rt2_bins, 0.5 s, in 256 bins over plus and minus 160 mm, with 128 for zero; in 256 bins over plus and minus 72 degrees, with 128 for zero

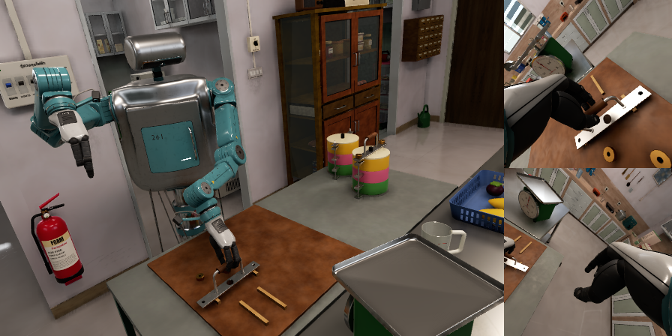R 638 -141 464, 0 0 -100, 94 34 0, 24, tips 15 20 124, 15 74 126, 6 44 74. L 616 135 98, 0 0 -100, -83 -55 0, 19, tips 15 -30 125, 23 -64 126, 6 -63 126. Base. Camera 1409 136 714, -92 13 -38, 18 98 -11

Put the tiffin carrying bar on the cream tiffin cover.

0 128 128 128 128 128 128 191 128 128 128 128 128 128 128 128 128 128 128 128 128 128 128 254 129 121 126 128 132 127 128 131 127 128 128 128
